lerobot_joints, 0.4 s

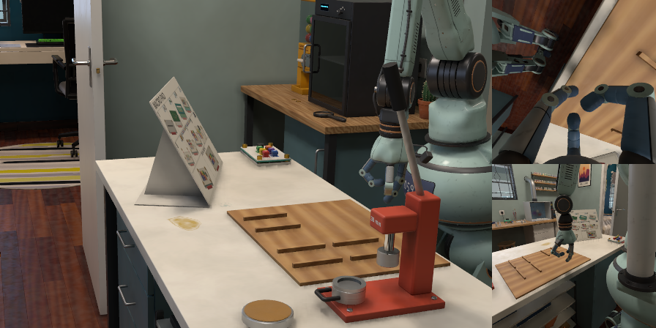R joints -30 19 142 -19 13 47, 241 149 72, 0 -1 -100, 100 3 0, 9, tips 0 0 147, 16 9 108, -17 9 108. Torso joints 285. Base. Camera 1094 1587 590, -32 -91 -26, -95 32 2
{"j1.pos": -30.0, "j2.pos": 19.2, "j3.pos": 142.4, "j4.pos": -18.9, "j5.pos": 13.2, "j6.pos": 46.7, "grip.pos": 7, "thumb_x.pos": 0.0, "thumb_y.pos": -0.2, "thumb_z.pos": 146.9, "index_x.pos": 16.4, "index_y.pos": 9.5, "index_z.pos": 108.0, "middle_x.pos": -16.6, "middle_y.pos": 9.1, "middle_z.pos": 108.4, "t1.pos": 285.3, "forward.pos": 0.0, "left.pos": 0.0, "turn_left.pos": 0.0}

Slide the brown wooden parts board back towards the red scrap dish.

{"j1.pos": -36.9, "j2.pos": 23.6, "j3.pos": 142.8, "j4.pos": -28.6, "j5.pos": 9.2, "j6.pos": 63.5, "grip.pos": 7, "thumb_x.pos": 0.0, "thumb_y.pos": -0.4, "thumb_z.pos": 147.0, "index_x.pos": 16.5, "index_y.pos": 9.5, "index_z.pos": 108.5, "middle_x.pos": -16.1, "middle_y.pos": 9.0, "middle_z.pos": 108.4, "t1.pos": 285.3, "forward.pos": 0.0, "left.pos": 0.0, "turn_left.pos": 0.0}
